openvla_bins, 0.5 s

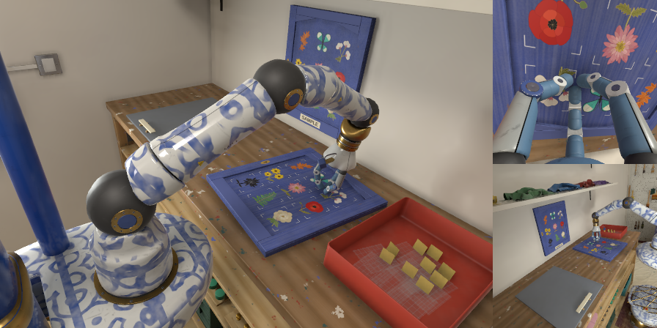R 236 67 945, -23 78 58, -17 -62 77, 7, tips 0 -12 147, 10 6 147, -10 6 147. Base. Camera 593, 3 -85 -53

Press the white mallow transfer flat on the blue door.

110 133 133 135 105 134 13 128 128 128 128 128 128 128 128 128 128 128 128
